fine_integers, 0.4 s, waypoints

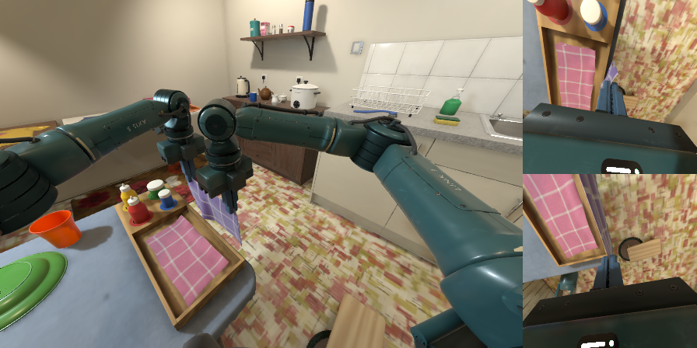R 429 -44 174, -1 -1 -100, 49 -87 1, 2. L 592 55 174, 0 2 -100, 49 -87 -1, 2. Base. Camera 114 -26 471, 80 -24 -55, -29 -96 0
42880,-4424,17427,30341,7862,-120,188,59166,5459,17447,-30229,-7968,-82,189,0,0,0

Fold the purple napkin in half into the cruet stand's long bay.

42904,-4411,17428,30320,7847,-142,0,59199,5489,17429,-30245,-7971,-88,0,-31,76,12
